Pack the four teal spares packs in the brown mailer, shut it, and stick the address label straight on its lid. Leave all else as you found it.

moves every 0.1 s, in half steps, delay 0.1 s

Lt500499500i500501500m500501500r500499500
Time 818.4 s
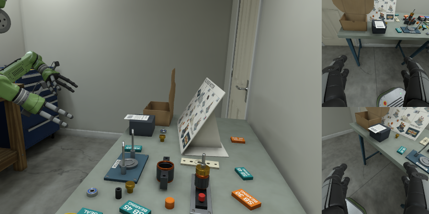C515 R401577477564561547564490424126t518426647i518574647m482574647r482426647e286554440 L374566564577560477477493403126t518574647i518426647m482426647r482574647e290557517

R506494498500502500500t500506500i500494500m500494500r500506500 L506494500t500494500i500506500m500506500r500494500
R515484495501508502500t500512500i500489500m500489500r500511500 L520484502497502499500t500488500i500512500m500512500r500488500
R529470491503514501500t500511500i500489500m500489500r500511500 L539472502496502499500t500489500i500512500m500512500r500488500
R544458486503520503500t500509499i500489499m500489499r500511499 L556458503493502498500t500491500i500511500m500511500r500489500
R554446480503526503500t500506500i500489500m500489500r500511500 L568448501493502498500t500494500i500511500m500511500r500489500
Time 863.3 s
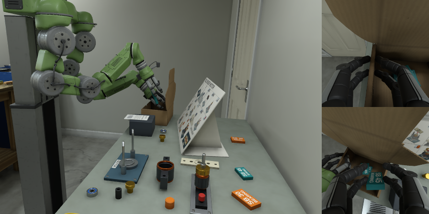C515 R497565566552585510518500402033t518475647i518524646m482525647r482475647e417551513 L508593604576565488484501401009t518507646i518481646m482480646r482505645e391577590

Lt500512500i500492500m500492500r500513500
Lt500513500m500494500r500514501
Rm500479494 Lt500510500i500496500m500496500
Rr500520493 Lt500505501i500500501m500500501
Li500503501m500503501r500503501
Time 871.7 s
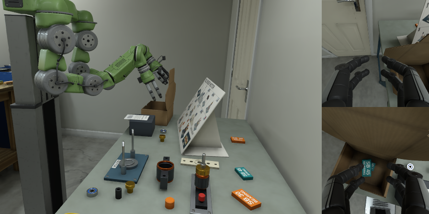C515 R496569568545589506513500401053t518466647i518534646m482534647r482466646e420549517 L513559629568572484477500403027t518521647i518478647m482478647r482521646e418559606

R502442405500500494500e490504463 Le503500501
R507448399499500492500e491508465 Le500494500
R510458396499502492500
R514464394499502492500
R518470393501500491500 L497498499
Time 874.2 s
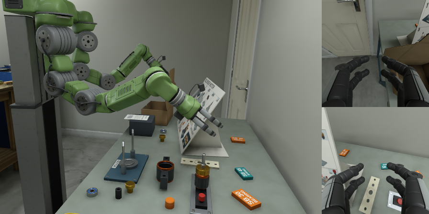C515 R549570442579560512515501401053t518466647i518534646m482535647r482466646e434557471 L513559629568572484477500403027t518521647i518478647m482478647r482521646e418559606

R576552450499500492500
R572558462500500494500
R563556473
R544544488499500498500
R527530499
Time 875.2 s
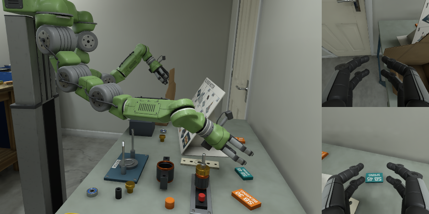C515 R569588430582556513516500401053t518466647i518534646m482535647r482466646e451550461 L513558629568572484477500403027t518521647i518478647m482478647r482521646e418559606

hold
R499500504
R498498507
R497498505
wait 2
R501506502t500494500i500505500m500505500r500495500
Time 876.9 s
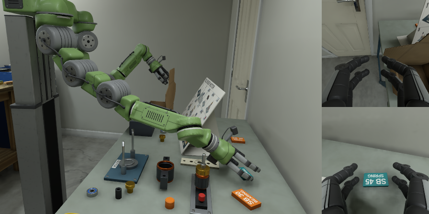C515 R576602432582556513516500401082t518451647i518549647m482549647r482451647e459546459 L513559629568572484477500403027t518521647i518478647m482478647r482521646e418559606

hold
hold
hold
hold
hold
hold
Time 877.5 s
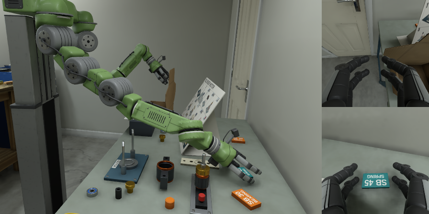C515 R577603433582556513516500401082t518451647i518549647m482549647r482451647e460544459 L513558629568572484477500403027t518521647i518478647m482478647r482521646e418559606

R494496502
hold
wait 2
Rt500506500i500494500m500494500r500506500
Rt500512500i500489500m500489500r500511500
Rt500503500i500496500m500496500r500504500
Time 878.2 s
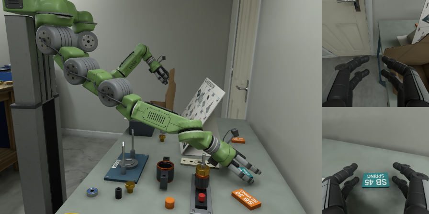C515 R577603433582556513516500401082t518451647i518549647m482549647r482451647e460545459 L513558629568572484477500403027t518521647i518478647m482478647r482521646e418559606

Rt500506499i500491499m500490499r500510499
Rt500502500i500497500m500497500r500503500
Rt500504500i500496500m500496500r500504500
Ri500497500m500496500r500504500
Rt500505499i500490499m500489499r500511499
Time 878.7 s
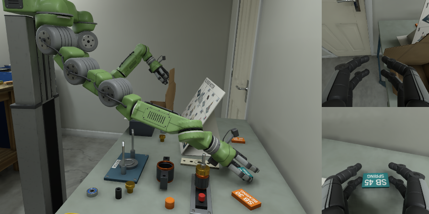C515 R577603433582556513516500401061t518461647i518538646m482539646r482460646e460545459 L513558629568572484477500403027t518521647i518478647m482478647r482521646e418559606

R494488502t500509498i500484497m500482497r500518497
R487470500t500507499i500488498m500485498r500515498
R477446501t500497501i500507501m500499500r500501500e469530514
R464422506499502503500r500501500e459536518 Le507504502
R453406509499502504500r500502500e460532519
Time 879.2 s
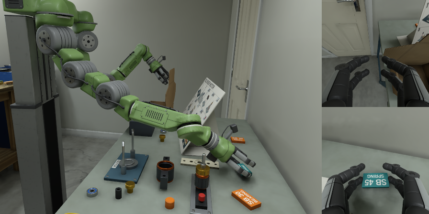C515 R575598433582556513516500401042t518468646i518526645m482538646r482462646e456549460 L513559629568572484477500403027t518521647i518478647m482478647r482521646e418559606

R446400516499502504500m500497500
R444404523499502504500
R443406531500502506500r500504500
R441410538500500506500m500496500
R439416545500500506500r500505500
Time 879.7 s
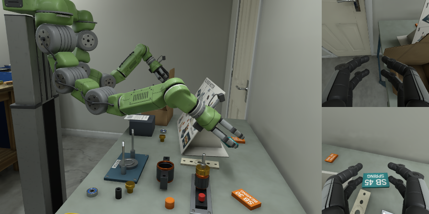C515 R561573437580560510513499401058t518463647i518537646m482539647r482461647e445555466 L513558629568572484477500403027t518521647i518478647m482478647r482521646e418560607

R437422552500500506500m500495500
R436426561500500506500r500505500
R436430567500500506500m500494500r500505500
R438438573500500506500
R437446577500500506500m500494499r500506500
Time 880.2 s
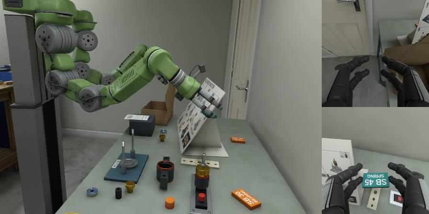C515 R545553451577563509512499401058t518463647i518537646m482539647r482461647e437554473 L513558629568572484477500403027t518521647i518478647m482478647r482521646e418560607

R437452584500500506500m500494499
R438460588502500506500m500493499r500507499
R441466591502498506500
R443474595500498506500
R443480596500498506500m500493499r500507499
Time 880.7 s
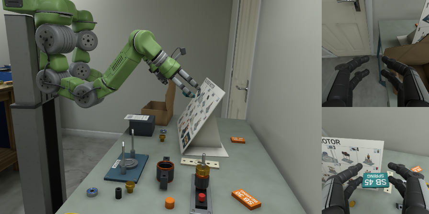C515 R529542473574567507511499401058t518463647i518537646m482538647r482461647e429553483 L513559629568572484477500403027t518521647i518478647m482478647r482521646e418560607

R446488600500498506500r500508499
R447494602502500506500
R450500603502500506500m500492499e469504535
R451506602r500508499e473508532
R453512602501498504500r500509499e474510530
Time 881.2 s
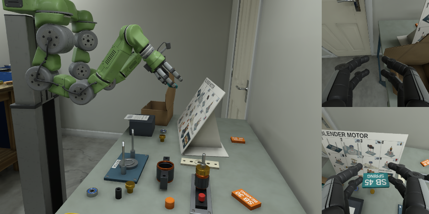C515 R515539499571570507510500400058t518463647i518537646m482538647r482462647e419553493 L513559629568572484477500403027t518521647i518478647m482478647r482521646e419560607

R454518604e475510527 Le503500501
R458524602499498504500m500491499e478512524 Le500498500
R459530600r500509498
R461532599501498502500
R465536598r500510498
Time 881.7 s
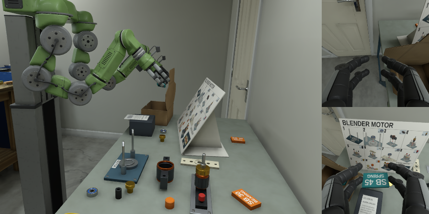C515 R503544526570572506510499401058t518463647i518537646m482538647r482462647e413556500 L513558629568572484477500403027t518521647i518478647m482478647r482521646e419560607

R469542597501498502500m500490499
R470548596
R474552595503498501500r500510499
R477554592
R483558590502496499500m500489498
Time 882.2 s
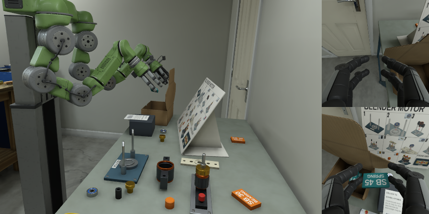C515 R496554550569572507511499401058t518463647i518537646m482538647r482462646e410559506 L513559629568572484477500403027t518521647i518478647m482478647r482521646e419560607

R489562590
R498564585
R510562577r500511499
R520552561
R523532539502498499500m500489498
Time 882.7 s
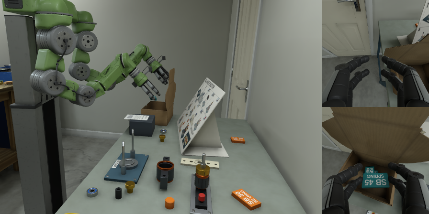C515 R495572576569572508512499401058t518463647i518537646m482538646r482462646e412561514 L513559629568572484477500403027t518521647i518478647m482478647r482521646e419560607

R519516519r500512499
Rm500489499
R499500498
Rr500513499
Rm500488499
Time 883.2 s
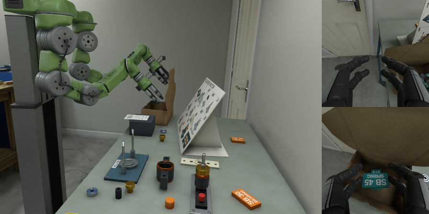C515 R499577582569572509513500401058t518463647i518537646m482538646r482462647e414561518 L513559629568572484477500403027t518521647i518478647m482478647r482521646e419560607

R499498498
Rr500512498
R501498496
R500498494m500487498
hold
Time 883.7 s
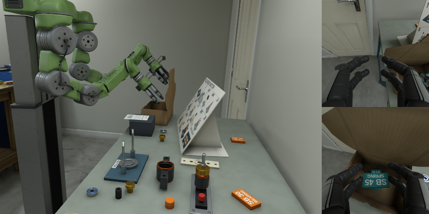C515 R499577582569572509513500401058t518463647i518537646m482538647r482463647e414561518 L513559630568572484477500403027t518521647i518478647m482478647r482521646e419560607

Rr500513498
Rm500486498
R499502498
R502510499
R506522498
R510538499r500513497
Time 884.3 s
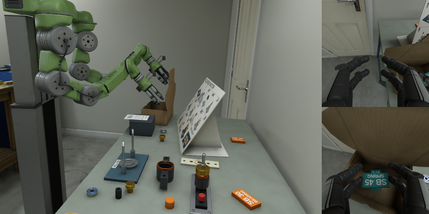C515 R500579581569572509513500401058t518463647i518537646m482538647r482463647e414562518 L513559629568572484477500403027t518521647i518478647m482478647r482521646e419560607

R515550499
R515550499m500485497
R511540501
R506530500
R504522499500498500500
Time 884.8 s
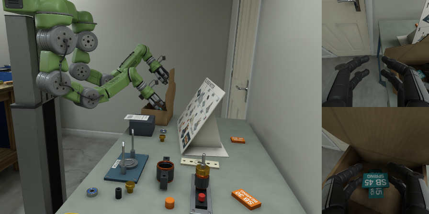C515 R503590582569572509513500401058t518463647i518537646m482537646r482462646e415565517 L513559629568572484477500403027t518521647i518478647m482478647r482521646e419560607

R501510497r500514498
hold
hold
R499500498r500515498
Rm500486498
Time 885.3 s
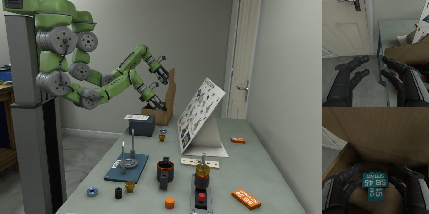C515 R504593582569572509514500401058t518463647i518537646m482537646r482462646e415565516 L513559629568572484477500403027t518521647i518478647m482478647r482521646e419560607

Rt500495500i500505500m500491499r500510499
Rt500491500i500509500m500496500r500505500
Rm500498500r500503500
Rm500499500r500502500
Rm500501500r500501500
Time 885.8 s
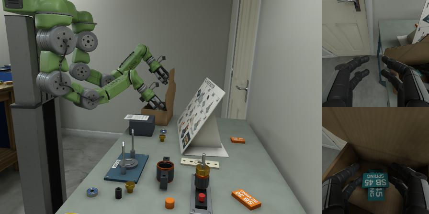C515 R504593582569572509514500401074t518455647i518545646m482538647r482461647e415565516 L513559629568572484477500403027t518521647i518478647m482478647r482521646e419560607

Rm500501500r500499500
Rm500502500r500498500
Rm500503500r500497500
Rm500504500r500496500
Rm500505500r500495500
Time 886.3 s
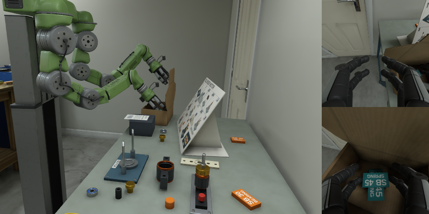C515 R504593582569572509514500401075t518454647i518546646m482541647r482459647e415565516 L513559629568572484477500403027t518521647i518478647m482478647r482521646e419560607

hold
Rr500497500
hold
hold
R493484498t500505500i500495500m500495500r500505500
R488466496t500511500i500489500m500489500r500511500
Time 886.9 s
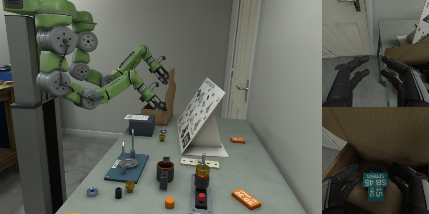C515 R504593582569572509514500401075t518454647i518546646m482545647r482454647e415565516 L513559629568572484477500403027t518521647i518478647m482478647r482521646e419560607

R480444496t500512500i500488500m500488500r500512500
R472428497t500512500i500488500m500488500r500512500
R456420500t500512500i500488500m500488500r500512500
R439424501t500508500i500492500m500492500r500508500
R430434506t500504499i500494499m500493499r500507499
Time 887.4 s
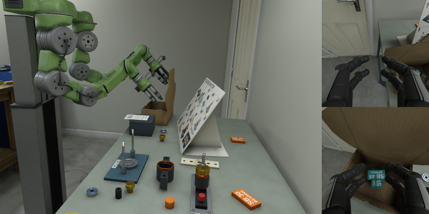C515 R496577582569572510514500401041t518472647i518529647m482529647r482471647e413562517 L513559629568572484477500403027t518521647i518478647m482478647r482521646e419560607

R429450507t500502500i500499500m500498500r500502500
R443466506t500501500i500499500m500499500r500501500
R461478504t500505499i500493499m500493499r500507499
R480488502t500502500i500499500m500498500r500502500
Rt500502500i500498500m500497500r500503500
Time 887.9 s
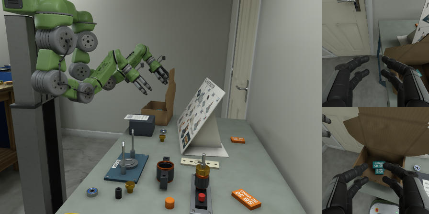C515 R483567583569572510514500401033t518476646i518525646m482525646r482475646e409559517 L513559629568572484477500403027t518521647i518478647m482478647r482521646e419560607

Rt500506499i500493498m500493498r500507498
Rt500499500i500499500m500501500r500499500
Ri500501501
hold
Ri500502501m500502501r500498501 B498503498
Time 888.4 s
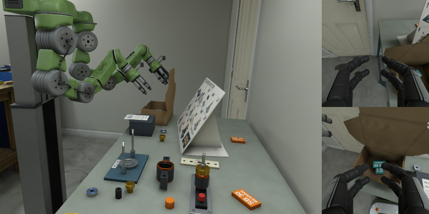C515 R482566584569572509514500401028t518478646i518522646m482522646r482478646e409558518 L513559629568572484477500403027t518521647i518478647m482478647r482521646e419560607

B494510490
B487521479
B480533469
R492498507 B475543460
B471550454
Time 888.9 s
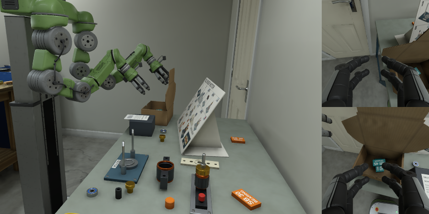C515 R479566585569572505507501400030t518477646i518523647m482523647r482477647e402558524 L513558628566572480470500405027t518521647i518478647m482478647r482521646e417560612

B469554449
B468556448
B469555448
B471551451
B475545457
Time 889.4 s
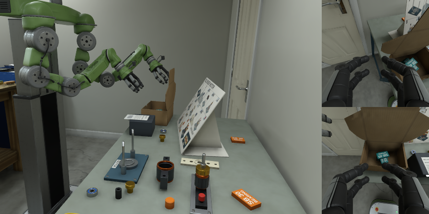C515 R469566596569572492488500401030t518477646i518523647m482523647r482477647e383558548 L511559632561572467453500412027t518521647i518478647m482478647r482521646e414560632

B479538465
B484527474
B490516484
hold
hold
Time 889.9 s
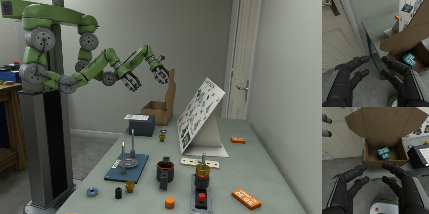C515 R465566602568572484478500402030t518477646i518523647m482523647r482477647e374559564 L510559634558572461444500417027t518521647i518478647m482478647r482521646e414560644

hold
hold
L498500507500500500500
L496498508
hold
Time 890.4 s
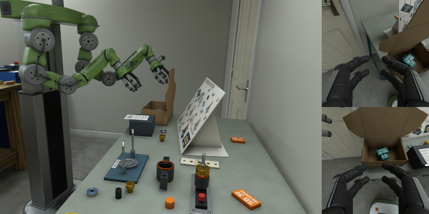C515 R466566600568572485478500402030t518477646i518523647m482523647r482477647e374558564 L511559633558572461444500417027t518521647i518478647m482478647r482521646e414560644

hold
hold
hold
R504488486500494500500t500501500i500499500m500499500r500501500 L502496499500506500500t500501500
R512474473500488500500t500502500i500496499m500496499r500504499 L509492501500514500500
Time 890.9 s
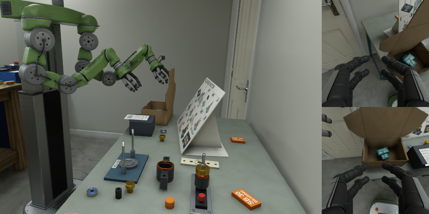C515 R466566600568572485479500402030t518477646i518523647m482523647r482477647e374559564 L511559633557572461444500417027t518521647i518478647m482478647r482521646e414560644

R523456455500478500500t500506498i500491497m500490497r500510497 L516486503500524500500
R531442439500470500500t500501500i500498500m500498500r500502500 L520484502500530500500
R534438432500466500500t500499501i500503501m500503501r500498501 L521484501500534500500
R536438431499464498500 L521486501500536500500
R539440433499462498500i500503501 L521484501500538500500
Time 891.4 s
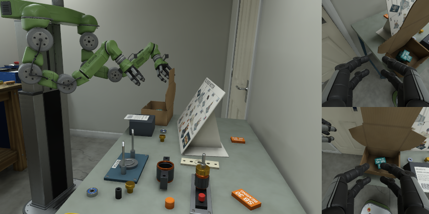C515 R473553587569572502503500400025t518479646i518520646m482520646r482480646e376556558 L516556633546572448425500434028t518522647i518478647m482478647r482521646e424554648

R540444436500462500500m500501500 L519484500499538498500
R538448437500464500500r500499500 L519486500499538498500
R538452437500464500500 L520490498500538500500
R538456435500462500500 L521488493502538499500
R537458433502462499500 L520490489502538499500
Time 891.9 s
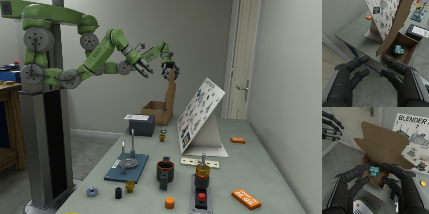C515 R483541573565572523533500406028t518478647i518522647m482522647r482478647e387548550 L521553633527572436408500461028t518522647i518478647m482478647r482521646e437542654

R536464431502462499500 L518494486500536500500
R536468429499464498500 L518496484500536500500
R537474427499464498500e562458446 L515498482499538498500
R535482426500464500500e559454443 L512502479499536498500e529474499
R533490422502462499500 L510508478500534500500
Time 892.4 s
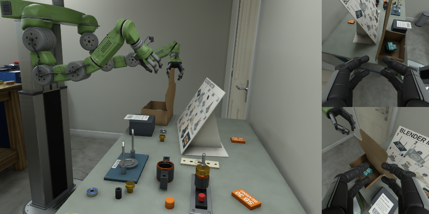C515 R494532555554572543563500422028t518478647i518522647m482522647r482478647e401536537 L526552629503572431400500495028t518522647i518478647m482478647r482521646e451528655

R530500419502462499500 L505510477500532500500
R528512417499464498500 L501506483502524499500
R526526420499464498500 L496504489502516499500
R523544429500464500500 L494500494500508500500
R519562443500464500500
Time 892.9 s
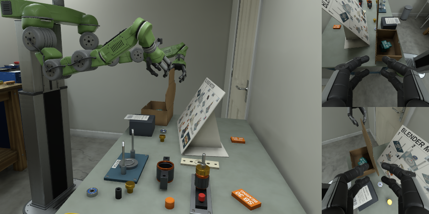C515 R503536532533572561588501452028t518478647i518522647m482522647r482478647e414522522 L527555625485572432402500521028t518522647i518478647m482478647r482521646e460520653

R515576474499466498500
R511580503499470498500
R509564520497478499500
R505538522497486499500
R500516513
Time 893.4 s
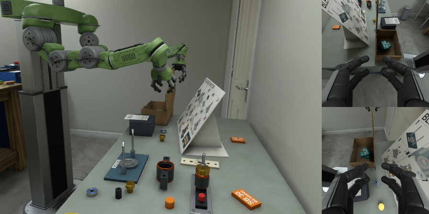C515 R507553530515572568597501478028t518478647i518522647m482522647r482478647e425518516 L527555625485572432402500521028t518522647i518478647m482478647r482521646e461520653

hold
R494500500
hold
hold
L496498499
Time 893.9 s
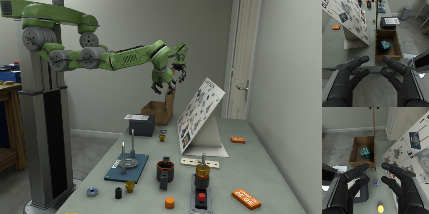C515 R507555531515572568598500479028t518478647i518522647m482522647r482478647e426519516 L527555625485572432402500521028t518522647i518478647m482478647r482521646e461520653

hold
R494498502
R492498502 L494498500
hold
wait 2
R499510511t500506500i500494500m500495500r500505500e506514504 L496512487t500495500i500506500m500506500r500495500e500502494
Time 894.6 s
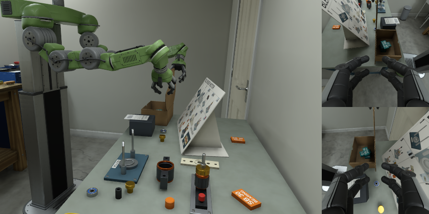C515 R507555531515572568598500479028t518478647i518522647m482522647r482478647e425519517 L527555625485572432402500521028t518522647i518478647m482478647r482521646e461520653

R504524524e506512504 L494526475e499518485
R506536536t500506500m500495500r500505500e507504508 L492538463t500495500i500506500m500506500e498538480
R505540541t500506500i500494500m500495500r500505500 L491538459t500495500i500506500m500506500r500495500
R504536537t500506500i500494500m500495500r500505500 L488534464t500495500i500506500m500506500r500495500
R501526527t500506500i500494500m500495500r500505500 L489524474t500495500i500506500m500506500
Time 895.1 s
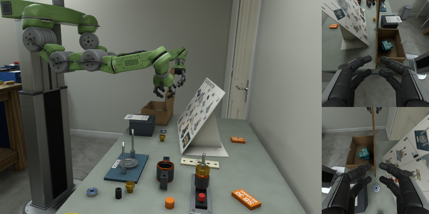C515 R508562538514572568598500479015t518485647i518516647m482516647r482483647e426522520 L526562618485572432402500521016t518516647i518484647m482484647r482516646e459526650

R500518519t500506500i500494500m500495500r500505500 L491518480t500495500i500506500m500506500r500495500
R497516516t500506500i500494500m500495500r500505500 L491514484t500495500i500506500m500506500r500495500
R496510512500504500500t500505500i500494500m500495500r500505500 L490510489500496500500t500495500i500506499m500506499r500495500
R494506506500510500500t500501500i500499500m500495500r500506500 L489504493500490500500t500495500r500495500
R489502504500520500500t500502499i500497499m500499500r500503500e475562508 L487500498499482498500t500499499i500503499m500502499r500499499e491512499
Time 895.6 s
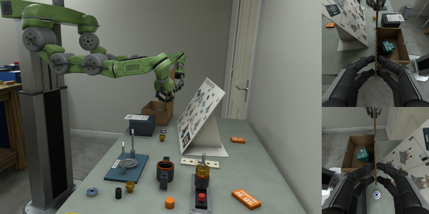C515 R509567543515572568597500478000t518493648i518509648m482510647r482491647e425527523 L525568613486572432402500520001t518509647i518492647m482492647r482510647e457532647

R483500506500526500500t500506497i500492496m500495497r500505497e485550505 L482500497500474500500t500496498i500507497m500507497r500494498e460548499
R479500507502532499500t500510495i500487494m500489494r500508495e455568517 L478500497500466500500t500492496i500512494m500513494r500490495e476540497
R478498509502538499500t500512495i500484493m500485493r500511494e471544509 L476498497500462500500t500490495i500514493m500515493r500487494e444562495
R478498511502538499500i500485493e449560523 L475498495500460500500r500488494e467540496
R479498513499540498500t500511495m500486494r500509496e473534513 L475498494500462500500i500513494r500489495e444556491
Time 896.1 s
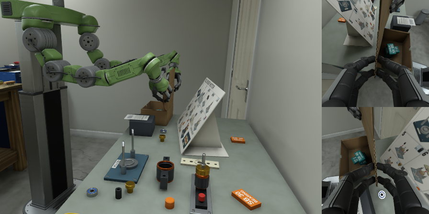C515 R507568544531572562589501455000t518494647i518508647m482509646r482494645e415542527 L522568613503572431400500495000t518508647i518494646m482493647r482507646e446543647

R481498513499540498500 L477498493499462498500
R483498514502538499500 L478500490499462498500
R484500516502538499500 L479500488498462501500
R487498517500538500500 L481500487498462501500
R487498519500538500500 L482500485500462500500
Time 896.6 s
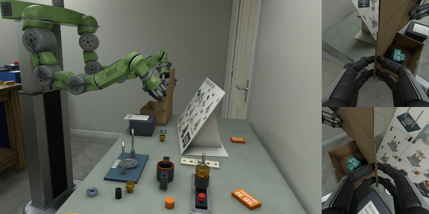C515 R503568547551572547568500427000t518494647i518508647m482509646r482494645e402552534 L517568612527572436408500461000t518508646i518494646m482493647r482507646e431555644

R490500520502538499500 L482500485500462500500
R490500520502538499500 L482500485498462501500
R490498520500538500500 L484500484498462501500
R490498520499538498500 L484500484499462498500
R492500520501538497500 L484500484499462498500
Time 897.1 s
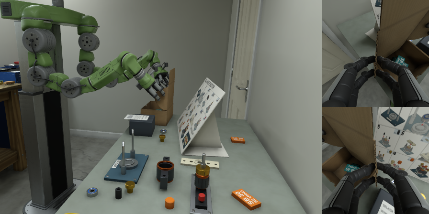C515 R501568551564572527539500408000t518494647i518508647m482508646r482494645e392558541 L514568610547572449427500432000t518508646i518494646m482493647r482507646e418562639

R494500521501538497500 L486500482500462500500
R494500521499538498500 L487500481498462501500
R496500520499538498500 L489500480497462499500
R497500522501538497500 L487502481499464496500
R493504523500538494500 L486504482498464492500
